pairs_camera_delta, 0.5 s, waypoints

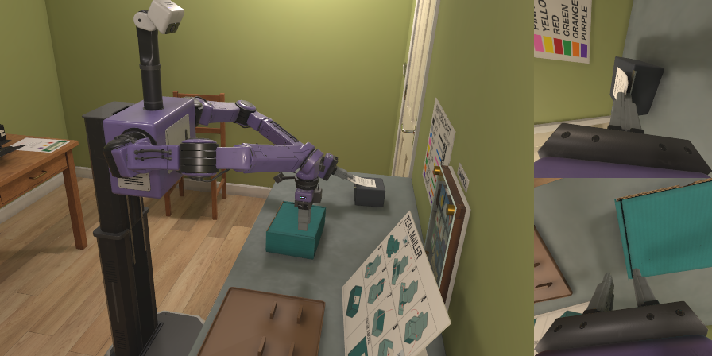R 113 136 1354, -1 92 40, 26 -38 89, 35. L 327 -4 1777, 91 42 4, -39 82 41, 0. Base. Camera 795, 2 -92 -40

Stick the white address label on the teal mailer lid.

R: position x=+5 y=+3 z=-10 rotation rx=-0.2 ry=+0.0 rz=-0.1 | L: position x=-21 y=-42 z=-45 rotation rx=+1.5 ry=-0.6 rz=+9.0 grip=-1 | base forward=+0 left=+0 turn_left=+0.0
